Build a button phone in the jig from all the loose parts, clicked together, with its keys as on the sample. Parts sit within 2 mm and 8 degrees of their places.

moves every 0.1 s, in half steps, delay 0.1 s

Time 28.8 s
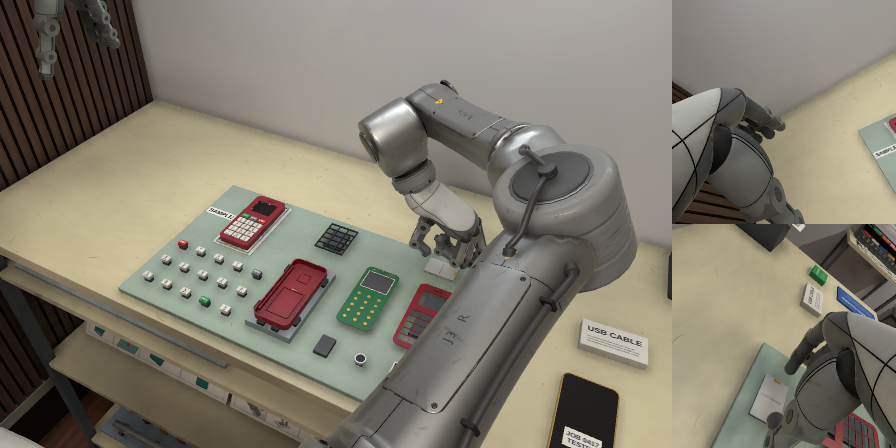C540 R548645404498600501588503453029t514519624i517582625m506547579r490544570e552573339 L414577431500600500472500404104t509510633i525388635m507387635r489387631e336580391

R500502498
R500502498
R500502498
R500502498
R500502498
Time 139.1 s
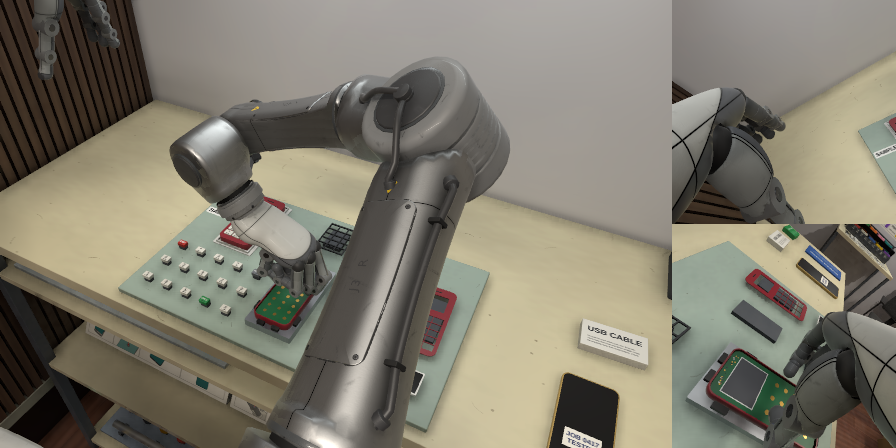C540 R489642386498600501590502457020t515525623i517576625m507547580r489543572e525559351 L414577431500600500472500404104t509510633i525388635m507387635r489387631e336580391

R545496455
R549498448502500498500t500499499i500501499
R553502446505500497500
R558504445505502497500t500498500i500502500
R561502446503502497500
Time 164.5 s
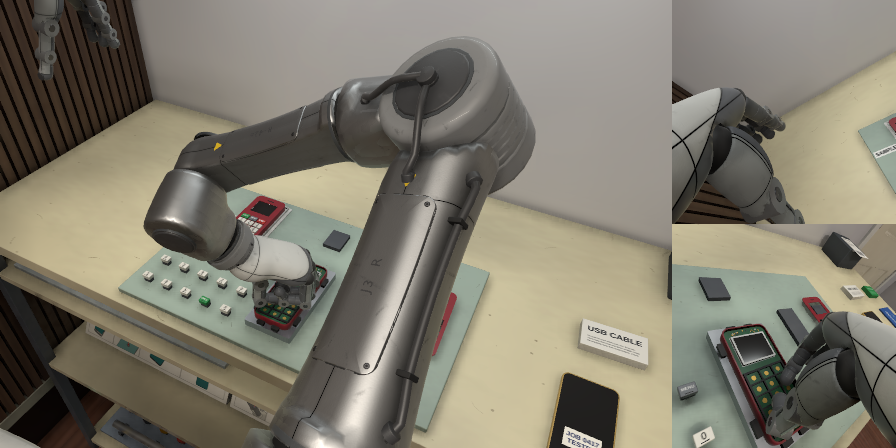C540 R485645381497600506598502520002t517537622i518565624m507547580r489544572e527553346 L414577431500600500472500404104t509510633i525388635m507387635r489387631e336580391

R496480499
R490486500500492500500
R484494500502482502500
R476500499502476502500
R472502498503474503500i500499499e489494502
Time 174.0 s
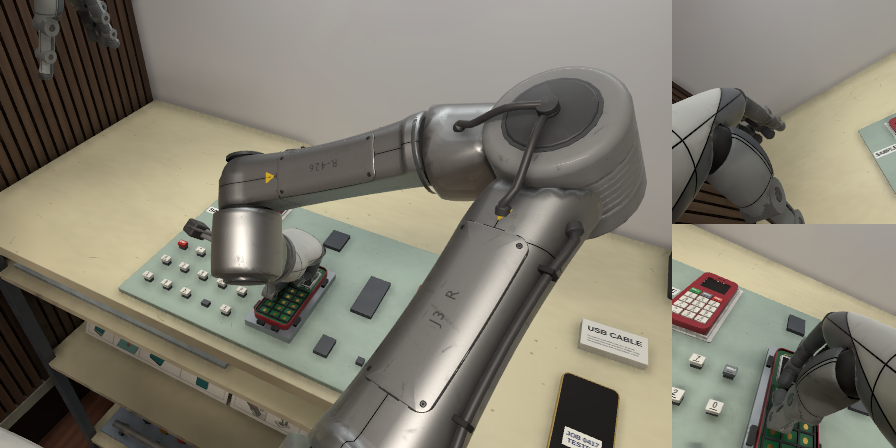C540 R484645389484598513556498583000t518541623i519561625m507547571r489546564e545554335 L414577431500600500472500404104t509510633i525388635m507387635r489387631e336580391

Rt500498500i500501500m500500503r500499502
Rt500499500m500500506r500498505
R501494496i500499499m500500506r500499505
R501492496m500500505r500499505
R500494498
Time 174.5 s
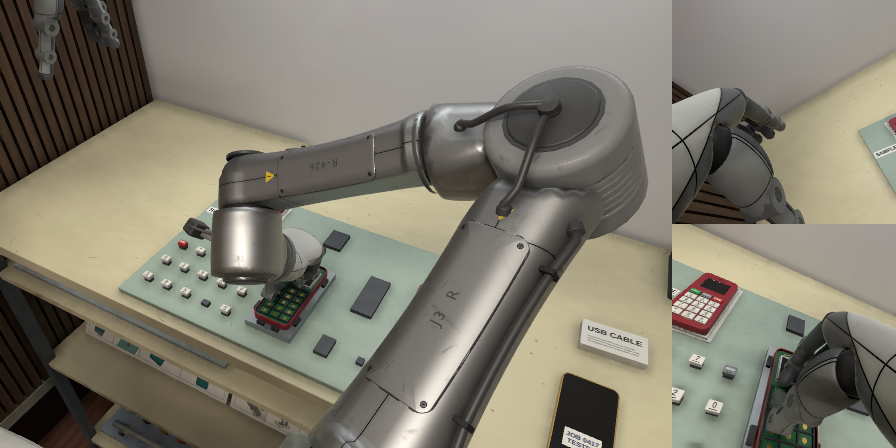C540 R484644389484598513557498582000t518539623i519562624m507547577r489544569e545553334 L414577431500600500472500404104t509510633i525388635m507387635r489387631e336580391

R500496498m500500502
hold
hold
R499498496492496498500
R497498495484494496500
R497498495480494498500
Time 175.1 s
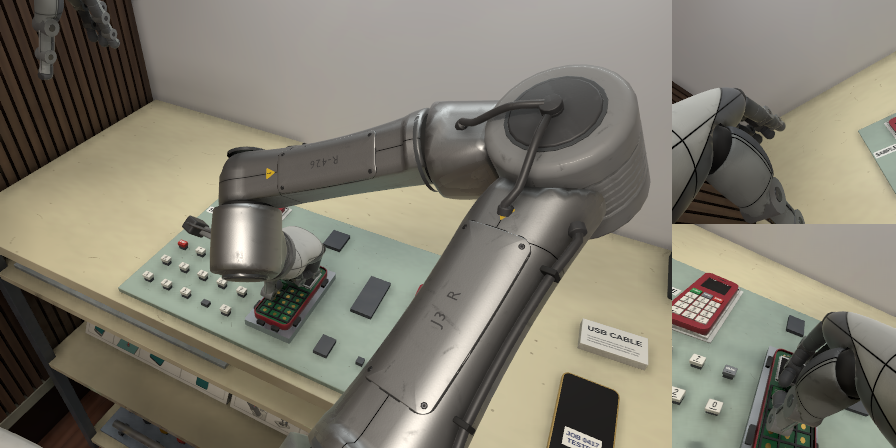C540 R484644389484598510556500583000t518539623i519562624m507547580r489543571e545553334 L414577431500600500472500404104t509510633i525388635m507387635r489387631e336580391

R497498497482492498500
R498500498490494500500
R501504496496498499500
R503504497
R502504498
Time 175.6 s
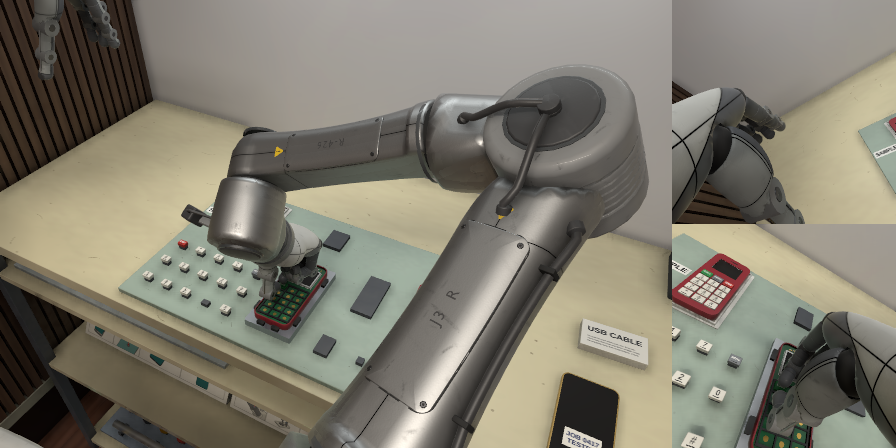C540 R483644388486599497552509585000t518539623i519562624m507547580r489543571e545553334 L414577431500600500472500404104t509510633i525388635m507387635r489387631e336580391

R500506498i499500500
R499506496
R499506496i499501502
hold
Ri499502503
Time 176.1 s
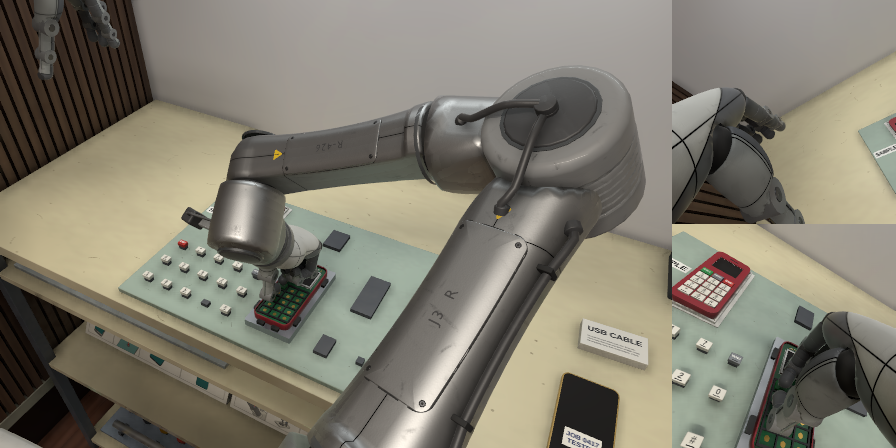C540 R483645388487599498552509585000t518539623i519559622m507547580r489543571e545554335 L414577431500600500472500404104t509510633i525388635m507387635r489387631e336580391

Ri499503503
Ri499504503
hold
Ri498505504
Ri498506504
hold
R501504496i498507504
R500496498e496496501
R498490498i498507504
R498486500
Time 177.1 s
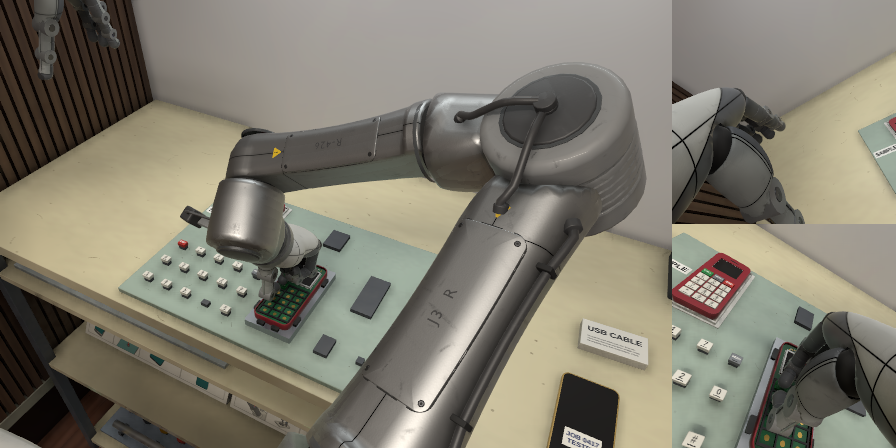C540 R483644388487599498552509585000t518539623i519562625m507547580r489543571e545553334 L414577431500600500472500404104t509510633i525388635m507387635r489387631e336580391

R494484501i499503501
R479488501i500498498
R462496504502500500500i501496497
R445502506504498501500
R437502506504498501500
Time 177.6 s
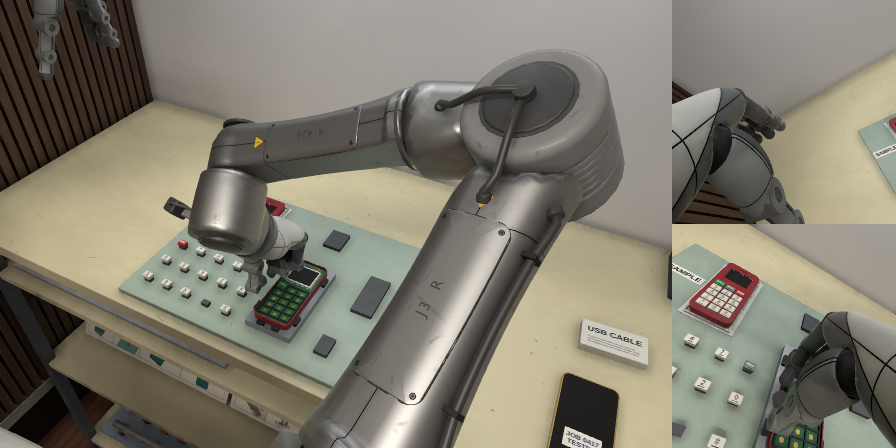C540 R477642389486599498551509585000t518539623i519564625m507547580r489543571e541551336 L414577431500600500472500404104t509510633i525388635m507387635r489387631e336580391

R430502509506498501500e440500538
R427504512506498501500
R424506511504498501500
R420504510505498503500
R420504510505498503500
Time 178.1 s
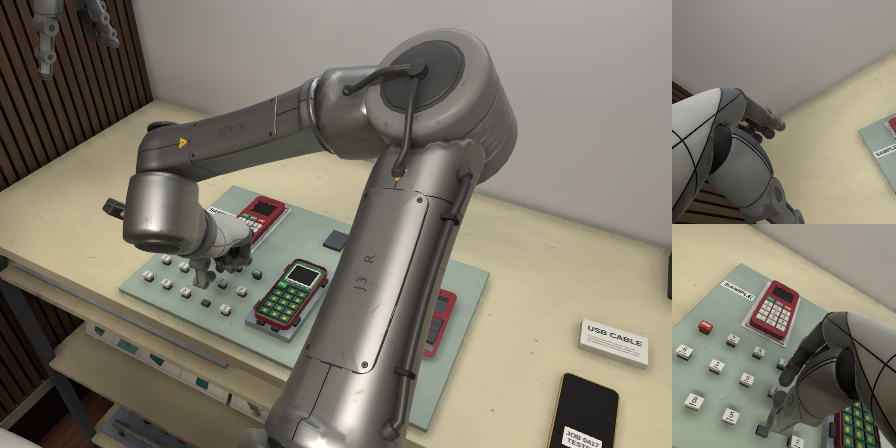C540 R456643393486599502550506587000t518539623i519563624m507547580r489543571e524552347 L414577431500600500472500404104t509510633i525388635m507387635r489387631e336580391

R424502511506498501500t500499500
R428498510506498501500e434506522
R435496508503498503500
R445498506503498503500
R460502505504498501500
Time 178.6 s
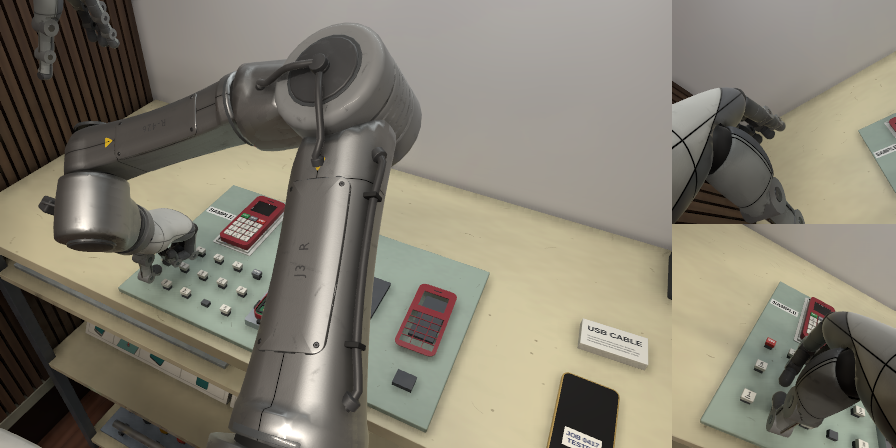C540 R436643396485599505548503587000t518539623i519563624m507547580r489543571e505554354 L414577431500600500472500404104t509510633i525388635m507387635r489387631e336580391

R475506501
R488512497
R494514499
R494514499
hold
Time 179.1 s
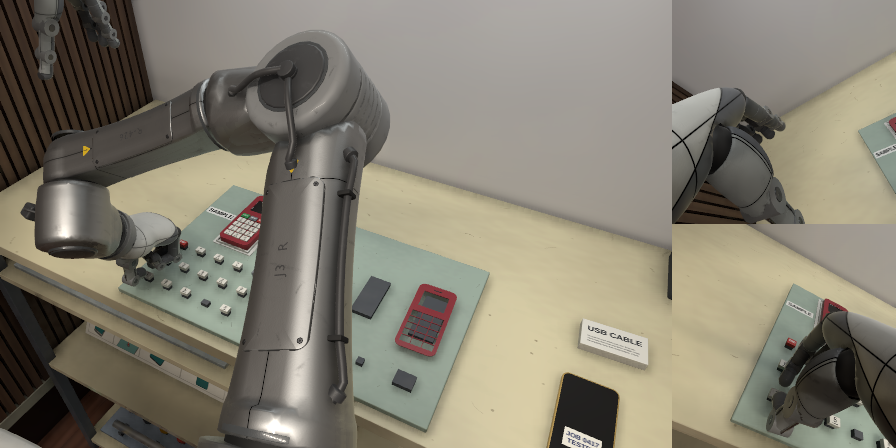C540 R431647397484599506548502588000t518539623i519563624m507547580r489543571e499556356 L414577431500600500472500404104t509510633i525388635m507387635r489387631e336580391

R498500498
hold
hold
R502502498
R504506499
hold
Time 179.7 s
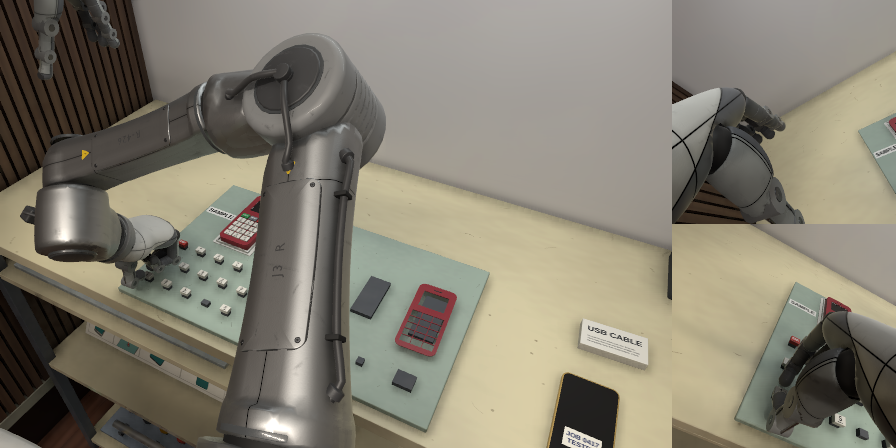C540 R430648397484599506548502588000t518539623i519563624m507547580r489543571e498557357 L414577431500600500472500404104t509510633i525388635m507387635r489387631e336580391

hold
hold
Rt501504500i501496500
Rt501506500i501494500
hold
Rt500502499i500498499
